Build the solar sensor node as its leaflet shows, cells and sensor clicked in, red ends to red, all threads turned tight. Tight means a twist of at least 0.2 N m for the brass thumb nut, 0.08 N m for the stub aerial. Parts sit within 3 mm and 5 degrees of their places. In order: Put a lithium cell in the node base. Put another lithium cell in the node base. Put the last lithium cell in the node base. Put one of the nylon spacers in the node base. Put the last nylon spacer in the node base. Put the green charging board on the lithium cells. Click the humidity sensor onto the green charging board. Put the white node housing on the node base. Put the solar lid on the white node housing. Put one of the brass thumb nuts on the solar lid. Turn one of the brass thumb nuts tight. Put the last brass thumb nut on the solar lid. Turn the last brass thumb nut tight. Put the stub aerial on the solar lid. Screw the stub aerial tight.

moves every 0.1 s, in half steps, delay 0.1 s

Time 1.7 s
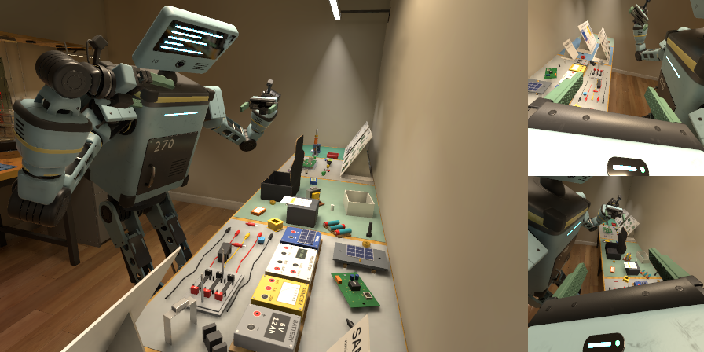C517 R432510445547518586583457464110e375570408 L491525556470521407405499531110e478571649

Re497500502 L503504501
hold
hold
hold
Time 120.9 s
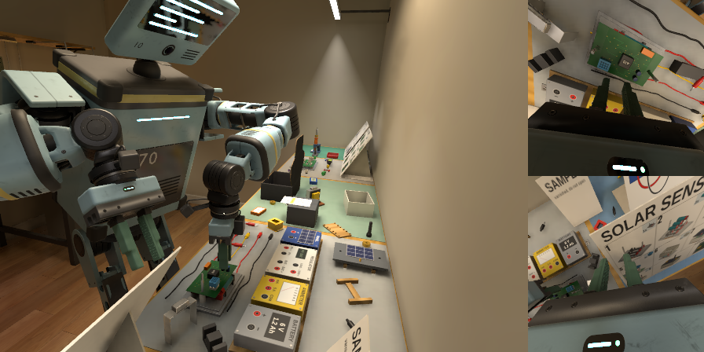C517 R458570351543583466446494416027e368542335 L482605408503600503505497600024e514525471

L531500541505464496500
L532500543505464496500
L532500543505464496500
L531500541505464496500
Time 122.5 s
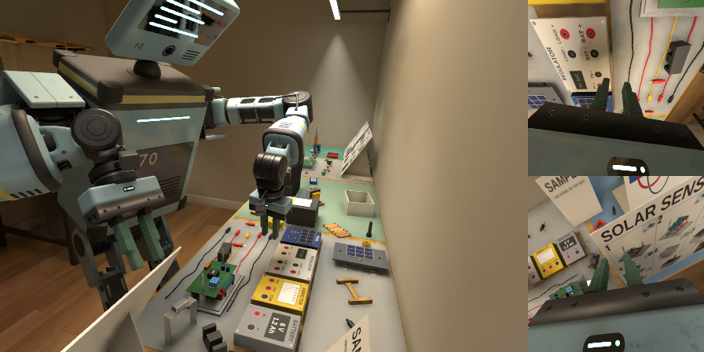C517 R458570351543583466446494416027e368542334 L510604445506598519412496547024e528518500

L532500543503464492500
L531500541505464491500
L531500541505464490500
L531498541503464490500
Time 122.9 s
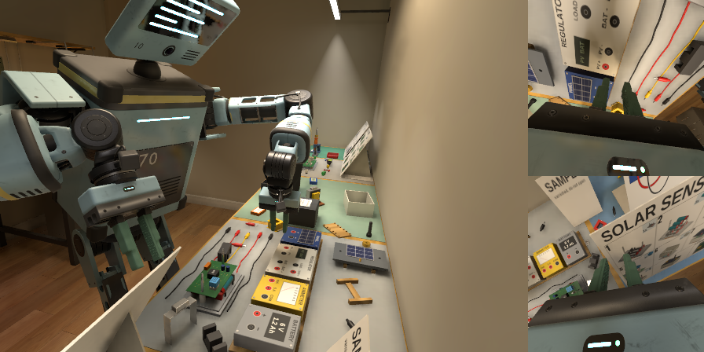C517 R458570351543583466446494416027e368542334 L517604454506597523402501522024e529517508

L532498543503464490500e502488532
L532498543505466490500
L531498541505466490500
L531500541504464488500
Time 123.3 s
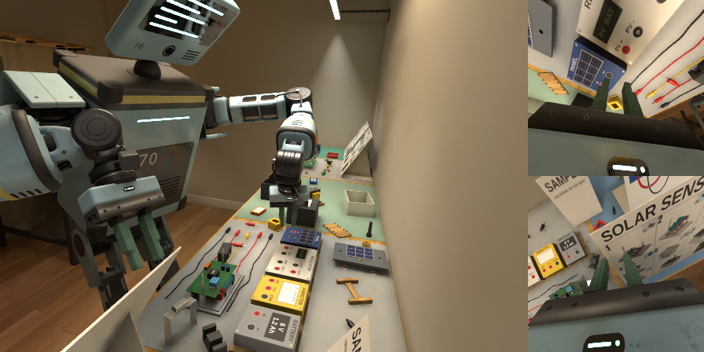C517 R458570351543583466446494416027e368542334 L524603464507596527400509495024e530515516

L531500541504464488500
L531498541502464488500
L531498541502466488500
L531498541504466488500e499510537
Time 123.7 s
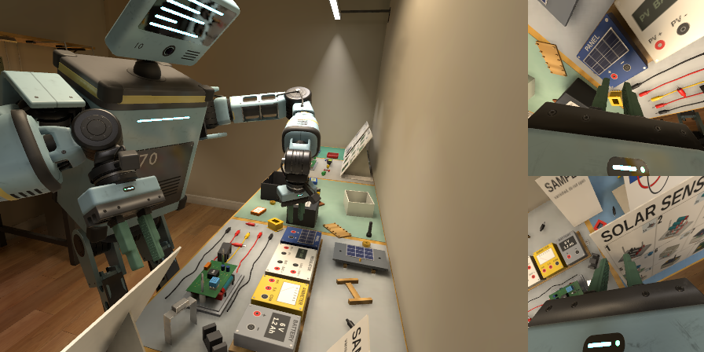C517 R458570351543583466446494416027e368542334 L530603473507595531407517469024e530515523

L532498543504466488500e499518541
L531500540502468488500
L518502525502480493500
hold
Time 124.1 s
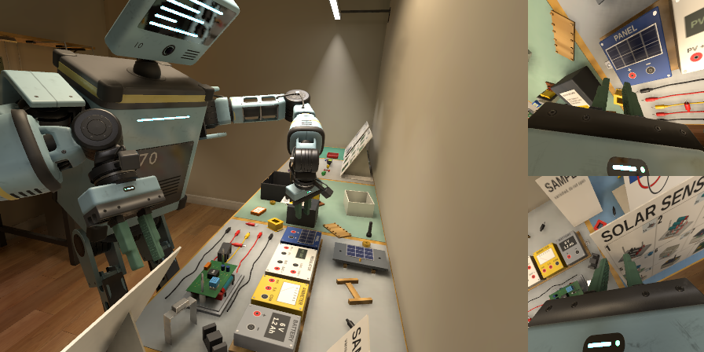C517 R458570351543583466446494416027e368542335 L537603481508594534418525448024e530517531

hold
hold
L513498516502486493500
L527496535502470488500
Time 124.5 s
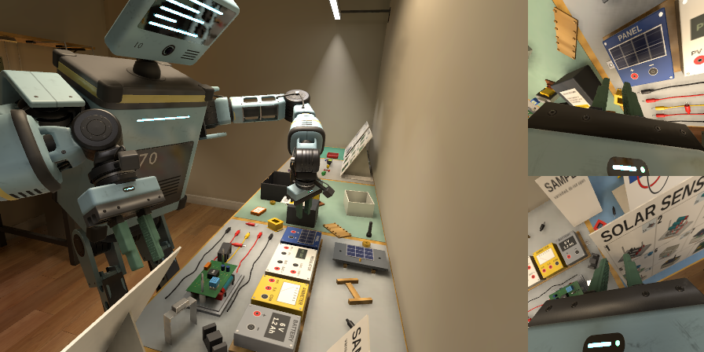C517 R458570350543583466446494416027e368542335 L537603482508593535420527447024e529517532

L531496541503464486500
L531498541502466484500
L531498541502466484500e495518532
L532498543502466484500
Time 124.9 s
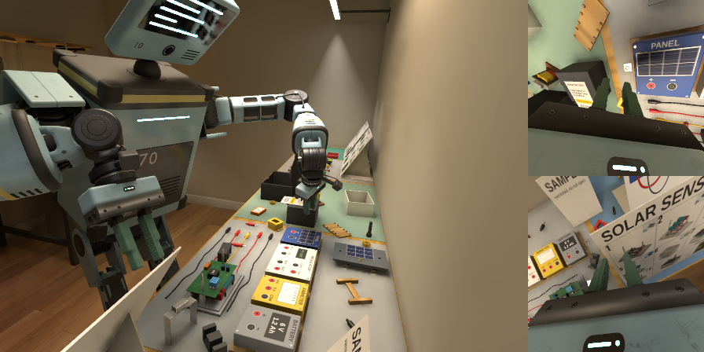C517 R458570351543583466446494416027e368542335 L544602491509592538440536429024e529517537

L532500543502466484500
L531498541502466484500
L531498541502468484500
L532498543502468484500
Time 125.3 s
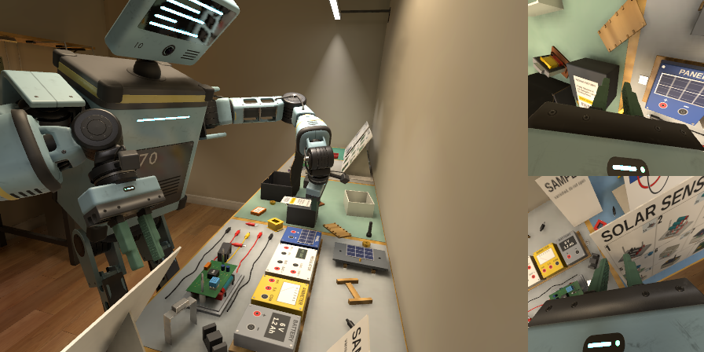C517 R458570351543583466446494416027e368542335 L551602500509590542465542417024e527520544

L531498541502466484500
L531498541504466483500
L531498541503468481500
L531498541502468482500
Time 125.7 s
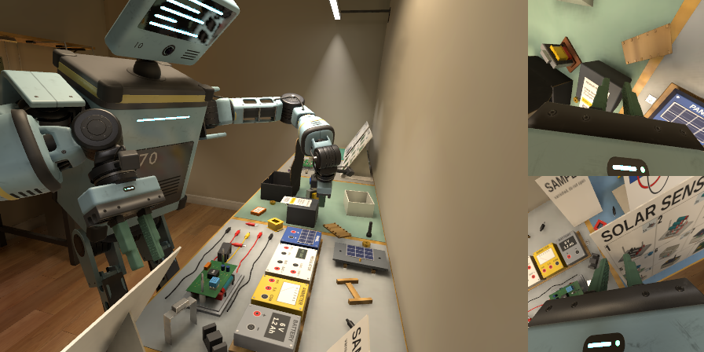C517 R458570351543583466446494416027e368542335 L558601509510588546492547412024e526521548

L532498543502468482500
L531500541502468482500
L531500541502468482500
L531498541501468480500
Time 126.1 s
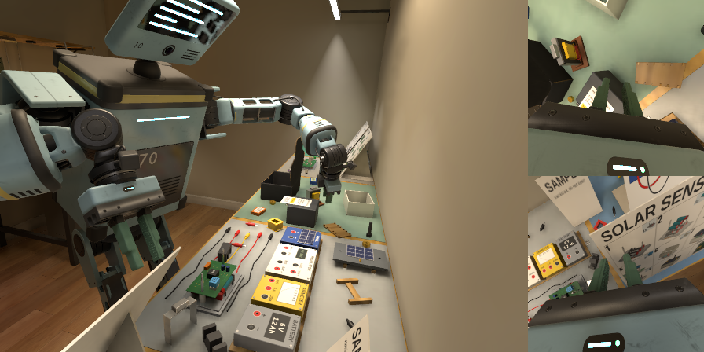C517 R458570351543583466446494416027e368542335 L565601518510587549520547414024e525522552

L531498541503468480500
L532498543503468480500
L531498541501470480500
L531498541501470480500
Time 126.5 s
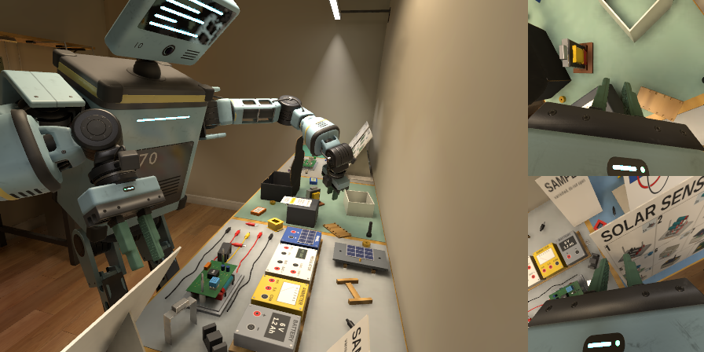C517 R458570351543583466446494416027e368542335 L572601527510584553546543422024e524523555

L533498541502470478500
L531498541502470478500
L531498541502470478500
L531498541502470478500
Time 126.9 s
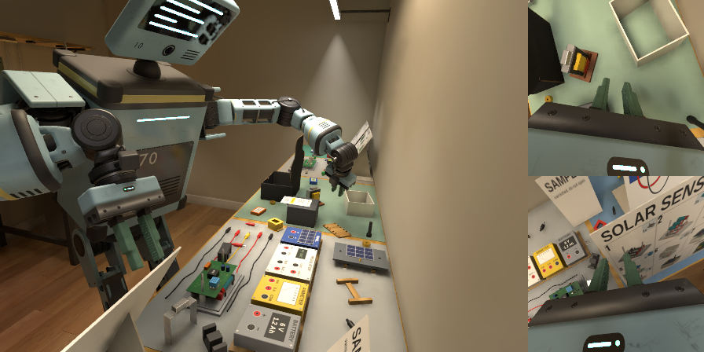C517 R458570351543583466446494416027e368542335 L578600536511582556569534436024e523524556

L531498541502470478500
L531498541502470478500
L531498541501470480500
L531498541500470478500
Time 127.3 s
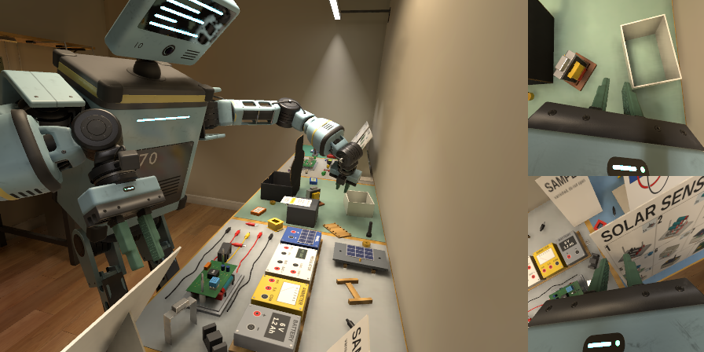C517 R458570351543583466446494416027e368542335 L585600545512580559586522454024e523525557

L531498541502470478500
L531500541502470478500
L530506538503472480500
L526514533502476482500
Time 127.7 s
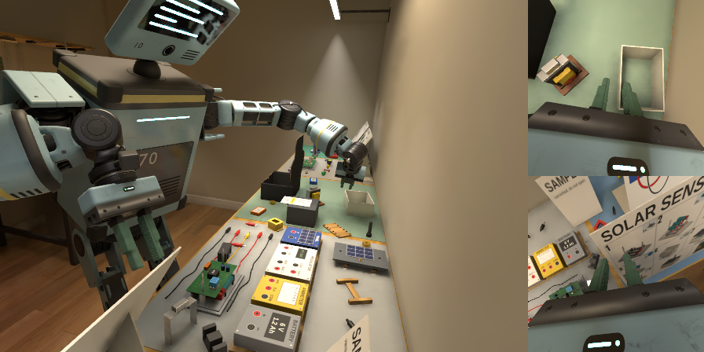C517 R458570351543583466446494416027e368542335 L592600554510577562597507475024e524527555

L517526521502484488500
L507532512502492493500
L503522503
hold
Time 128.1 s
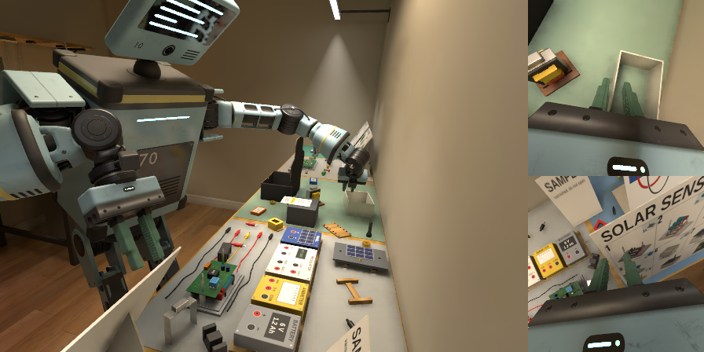C517 R458570351543583466446494416027e368542335 L595605559510576564599500486024e525531551

hold
hold
L500512511
L501524519
L503530518
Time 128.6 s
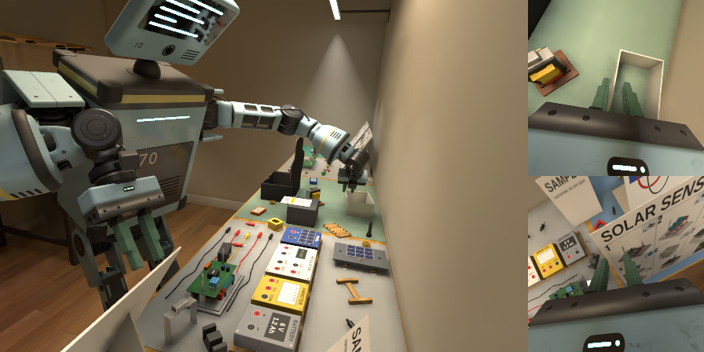C517 R458570350543583466446494416027e368542335 L595606559510576564599499485024e525532551

L502528510
L501530504
L500528500
L499524498
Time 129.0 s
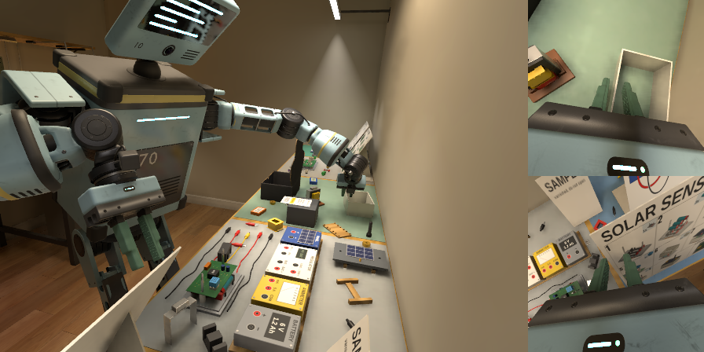C517 R458570351543583466446494416027e368542335 L596613562510576564599500485024e525536550

L500520500
L500512500
L500504500
hold
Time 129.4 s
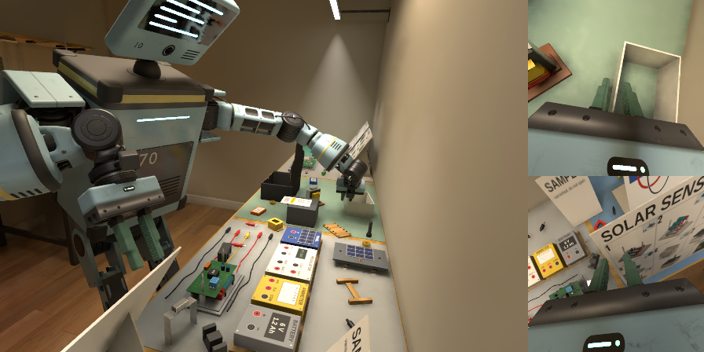C517 R458570351543583466446494416027e368542335 L596617562510576564599499485024e526538548

L500500500500500500476
hold
L500500500
hold
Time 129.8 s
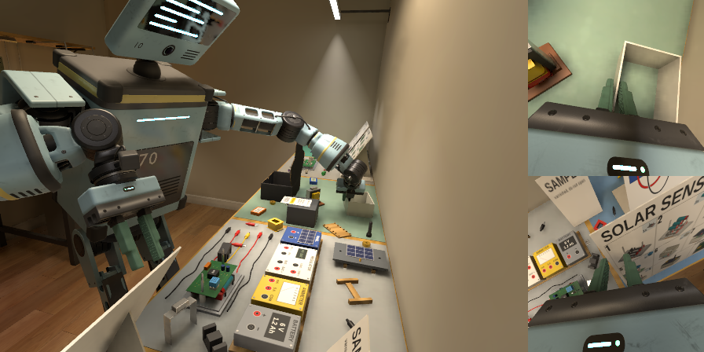C517 R458570351543583466446494416027e368542335 L596617562510576564599499485004e526538548

hold
hold
L500484500
L499466498498500501500
L494456490497506503500
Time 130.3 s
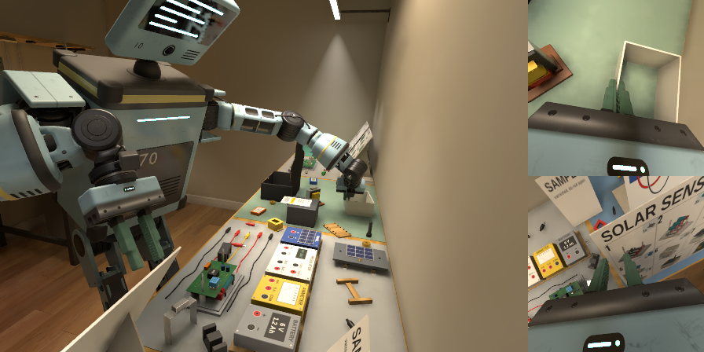C517 R458570351543583466446494416027e368542335 L596615562510576564599500485002e526537548

L484454481495512509500
L476458466493520514500e489462532
L470464456490526517500
L465468449490528519500
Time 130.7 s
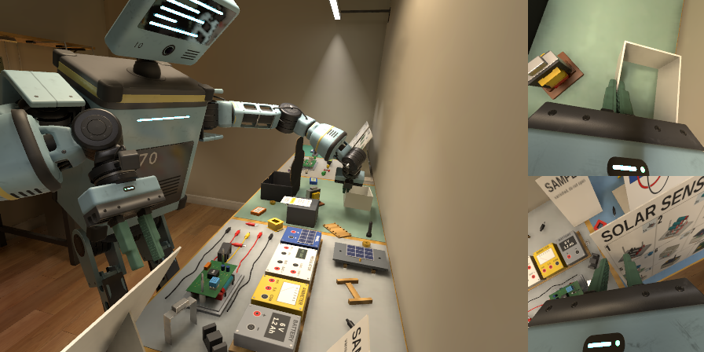C517 R458570351543583466446494416027e368542335 L592606556511580559596506474002e524530555

L465468449488528520500
L465466449488530520500
L465466449488530520500
L465468449488528520500
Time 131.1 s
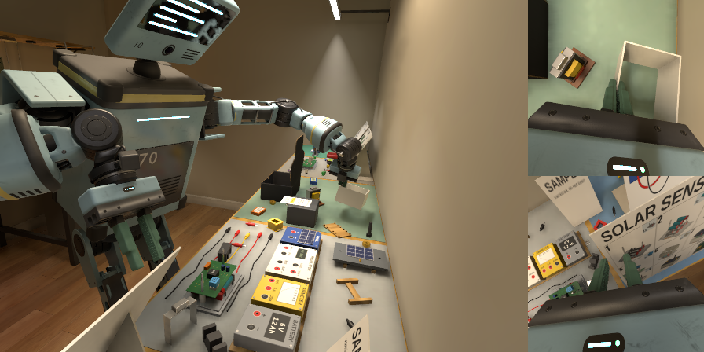C517 R458570351543583466446494416027e368542335 L584599545511586550586517452002e520526561

L465468449488528520500
L463468450490530519500
L462470448490530517500
L462474448488530518500e496486506
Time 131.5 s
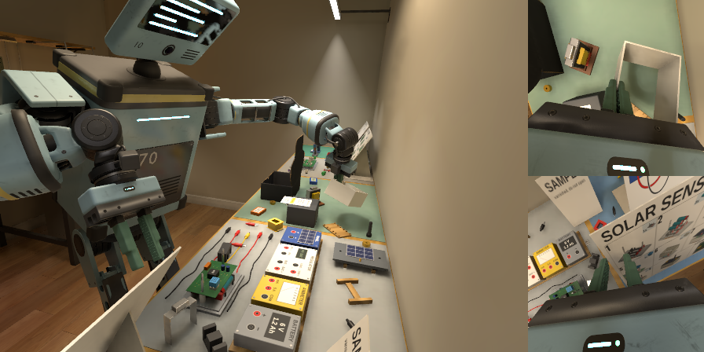C517 R458570351543583466446494416027e368542335 L576592534508591541570524433002e519523565

L462476448488530518500e497486503
L464478446489532515500e497490503
L463480444488532513500e498490501
L461486444486532514500
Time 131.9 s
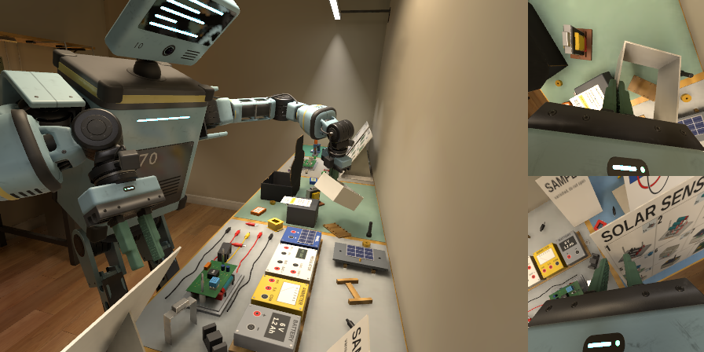C517 R458570351543583466446494416027e368542334 L568587523505595531550525417002e518521565

L460488443485532512500
L458494443487532511500
L458492443487532510500
L460494443487532510500
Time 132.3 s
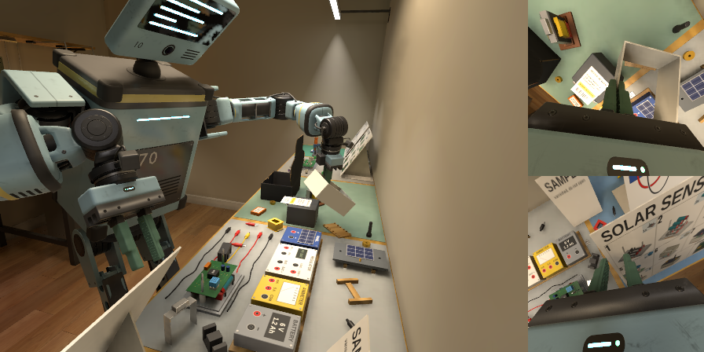C517 R458570351543583466446494416027e368542335 L559585510503598521526519405002e518520565

L460498443487532510500
L459500441486532508500
L458500441484534508500
L458500441483534507500e506496489
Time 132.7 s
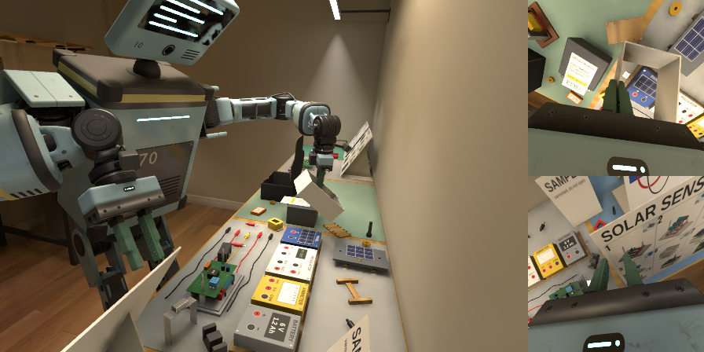C517 R458570351543583466446494416027e368542335 L550584498501599510501510401002e519520563

L458500441484532504500e507492486
L459498441486532503500
L459496441484534504500
L458500441484534502500
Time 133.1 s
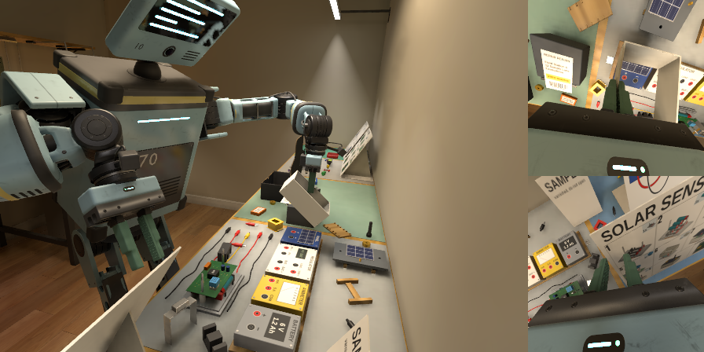C517 R458570351543583466446494416027e368542334 L541584485498600500475499403002e521519559

L458500441484534502500
L458500441483534500500
L459500441485532500500
L459498441485532500500e511496472
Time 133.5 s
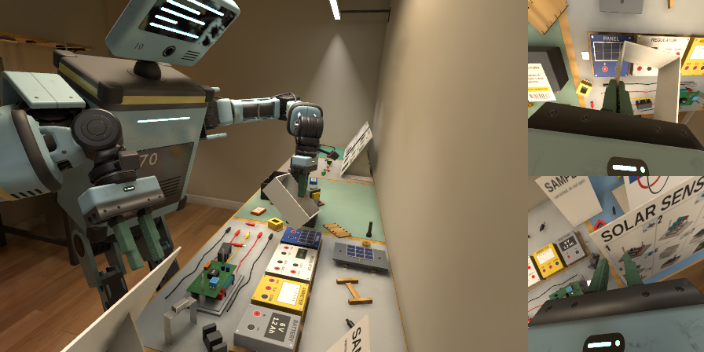C517 R458570351543583466446494416027e368542334 L532585472496599489451488414002e523520555

L458498441482532498500e510498470
L458500441481532497500e509500475
L458502443483532496500
L459496441483532494500
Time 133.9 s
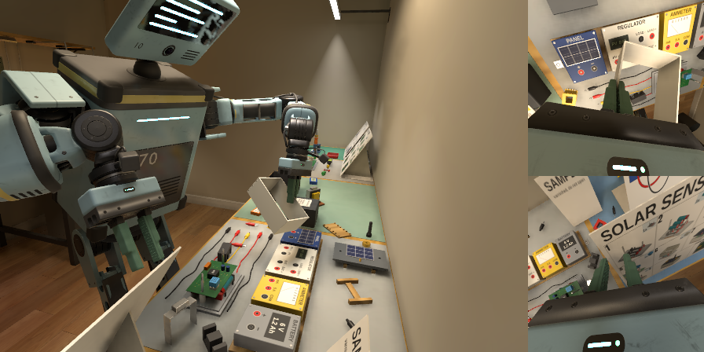C517 R458570351543583466446494416027e368542334 L523585459494597478432480430002e526520549

L458500441483532494500
L458502443483532494500
L460500443482532492500
L458502441482532492500e509504462
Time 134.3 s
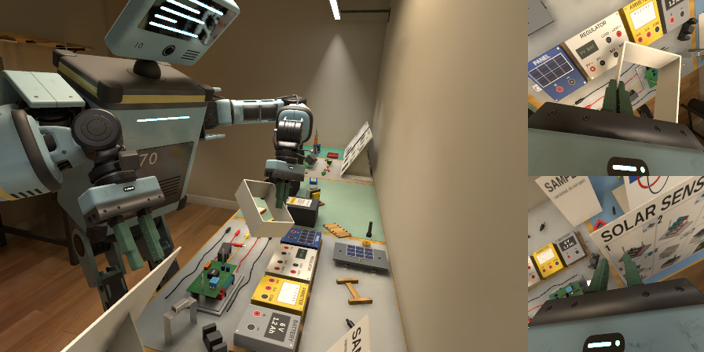C517 R458570351543583466446494416027e368542334 L514585447492594468416476452002e528521541

L458504441484532491500e508502456
L460504443483530490500e507506457
L460506443481530490500e506512455
L460504443480530488500
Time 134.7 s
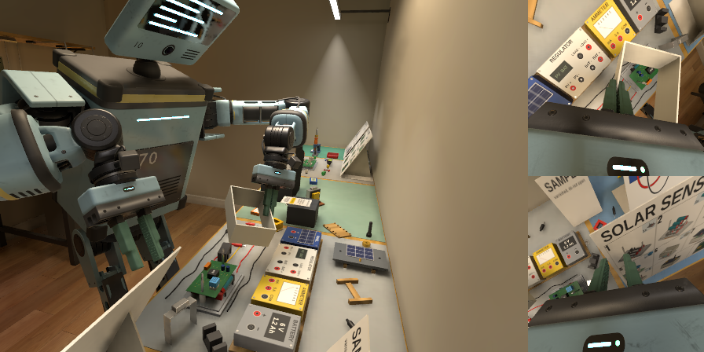C517 R458570350543583466445494416027e368542335 L504586432489589457405479479002e530523529

L458506443482528488500
L458502443482528486500
L458506443480530487500
L460504443480530488500e499512453
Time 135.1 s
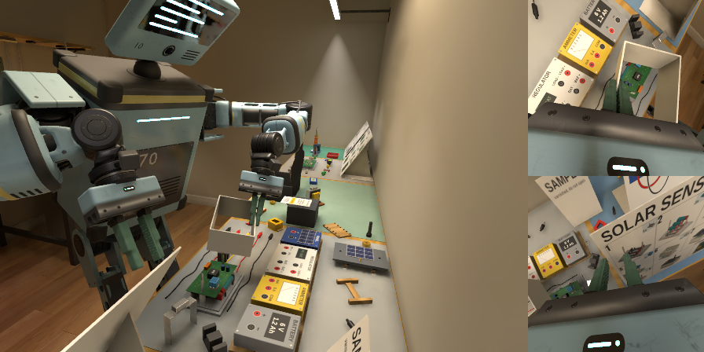C517 R458570351543583466446494416027e368542334 L496587421488585448401486500002e531525522

L460506443482528488500e497510449
L462508446482526488500e494516453
L465516456485524489500e493522460
L476524471489516494500e496522474
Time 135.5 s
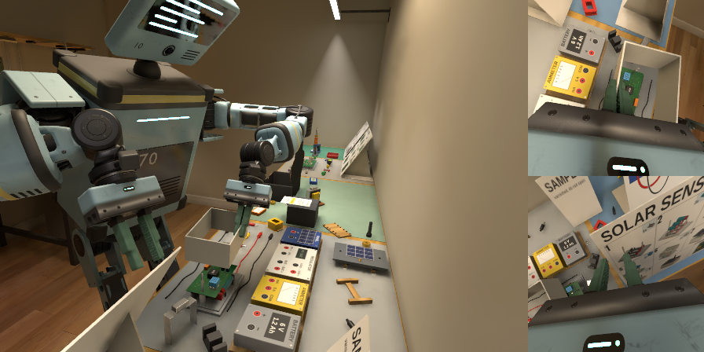C517 R458570350543583466446494416027e368542334 L487589409484579440403497522002e530529511

L488530485495508498500
L497520497
hold
hold
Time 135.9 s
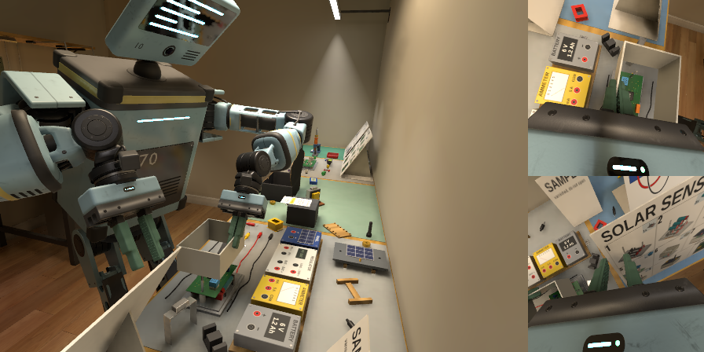C517 R458570351543583466446494416027e368542334 L485593406482577439404500528002e529533507

L500500500
L500504500
L499520498
L499540496
L499556496
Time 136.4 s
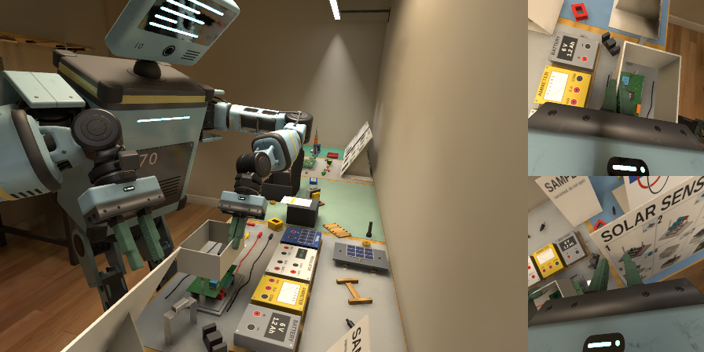C517 R458570351543583466446494416027e368542334 L485595406482577439404500528002e529534507

L499564498
L500562500e491536495
L500552500
L500538500
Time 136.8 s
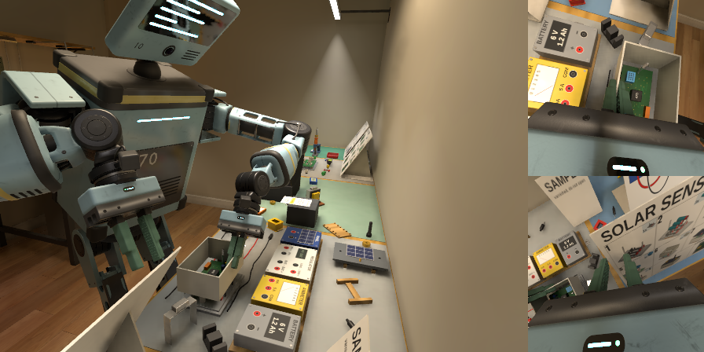C517 R458570351543583466446494416027e368542334 L485608406482577439404500528002e528543505

L501528502
L500518500
L500514500
L500508500
